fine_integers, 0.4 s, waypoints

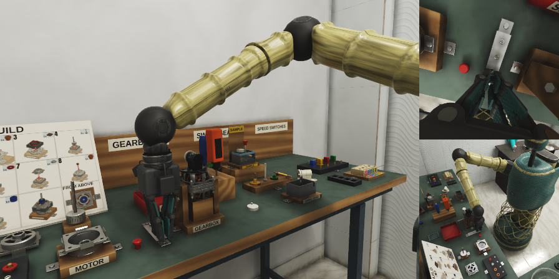R 645 61 35, -1 0 -100, -19 -98 0, 8. Base. Camera 156 366 315, 72 -68 -14, -69 -72 -3
64450,6137,3471,-31259,3057,156,760,0,0,0

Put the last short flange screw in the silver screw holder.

64600,6154,2959,-31266,3049,125,0,0,0,2
